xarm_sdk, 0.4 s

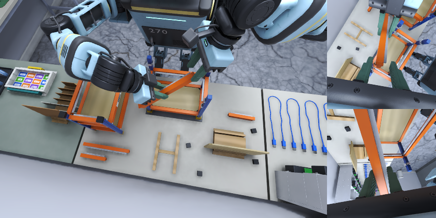R 489 52 358, -23 59 -77, -93 -37 0, 25. L 455 141 458, 10 -31 -95, -93 -36 2, 38. Base. Camera 717 119 834, -33 -11 -94, -19 98 -5
right.set_servo_cartesian([489.3, 51.5, 357.9, 179.7, 39.5, -68.7])
right.set_gripper_position(194)
left.set_servo_cartesian([455.3, 141.0, 457.6, 179.0, -19.0, -68.7])
left.set_gripper_position(296)
base.move(0.0, 0.0, 0.0)

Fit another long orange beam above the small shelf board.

right.set_servo_cartesian([477.9, 75.4, 345.0, 175.0, 21.9, -82.1])
right.set_gripper_position(2)
left.set_servo_cartesian([478.3, 206.8, 437.7, 171.7, -13.2, -40.4])
base.move(-0.2, -0.2, 0.0)
